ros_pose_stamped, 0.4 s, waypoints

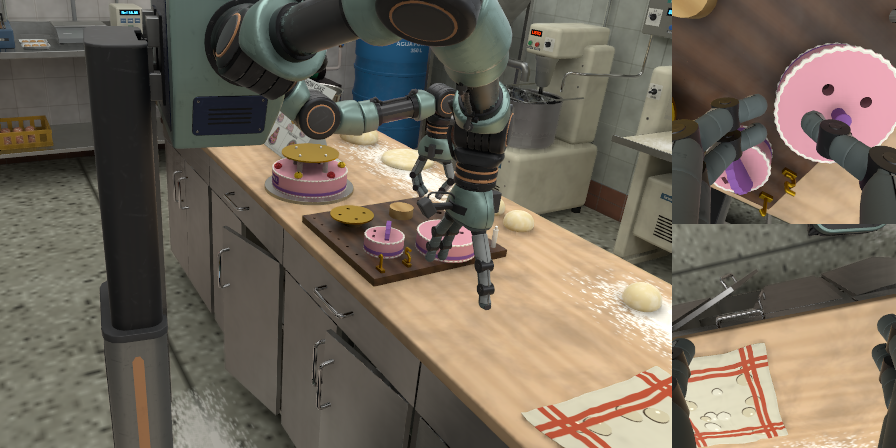R 361 -362 265, 0 1 -100, 0 100 1, 126, tips 0 -75 146, 12 74 147, -12 74 147. L 631 221 151, 1 1 -100, 67 -74 0, 24, tips 0 21 145, 12 -20 147, -12 -20 147. Base. Camera -132 -1094 727, 33 85 -41, 94 -34 6
right_pose: {position: {x: 0.3607, y: -0.3620, z: 0.2652}, orientation: {x: 0.000, y: -1.000, z: -0.003, w: 0.001}}
right_gripper: {position: 0.1261}
right_thumb: {thumb_x: 0.0000, thumb_y: -0.0749, thumb_z: 0.1456}
right_index: {index_x: 0.0115, index_y: 0.0736, index_z: 0.1467}
right_middle: {middle_x: -0.0115, middle_y: 0.0736, middle_z: 0.1467}
left_pose: {position: {x: 0.6306, y: 0.2210, z: 0.1506}, orientation: {x: -0.934, y: -0.357, z: -0.004, w: 0.002}}
left_gripper: {position: 0.0241}
left_thumb: {thumb_x: 0.0000, thumb_y: 0.0212, thumb_z: 0.1453}
left_index: {index_x: 0.0115, index_y: -0.0201, index_z: 0.1466}
left_middle: {middle_x: -0.0115, middle_y: -0.0201, middle_z: 0.1466}
base: {forward: 0.0000, left: 0.0000, turn_left: 0.000}

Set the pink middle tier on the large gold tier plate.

right_pose: {position: {x: 0.3598, y: -0.3609, z: 0.2662}, orientation: {x: 0.000, y: -1.000, z: -0.001, w: 0.001}}
left_pose: {position: {x: 0.6303, y: 0.2230, z: 0.1503}, orientation: {x: -0.934, y: -0.358, z: -0.004, w: 0.001}}
left_gripper: {position: 0.0240}
left_thumb: {thumb_x: 0.0000, thumb_y: 0.0208, thumb_z: 0.1451}
left_index: {index_x: 0.0115, index_y: -0.0200, index_z: 0.1466}
left_middle: {middle_x: -0.0115, middle_y: -0.0200, middle_z: 0.1466}
base: {forward: 0.0155, left: -0.0408, turn_left: -0.058}
